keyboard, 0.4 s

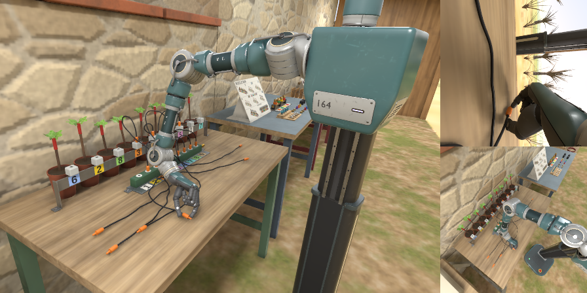R -83 541 743, 1 73 -69, 100 -3 -2, 14, tips 15 26 124, 15 66 125, 7 44 69, -10 41 62, -22 40 56. Base. Camera 558, 2 37 93, 100 -6 0

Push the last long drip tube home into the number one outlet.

> a1 r12 x4 thumb 0 1 0 middle 0 0 2 ring 0 0 3 little 0 0 3
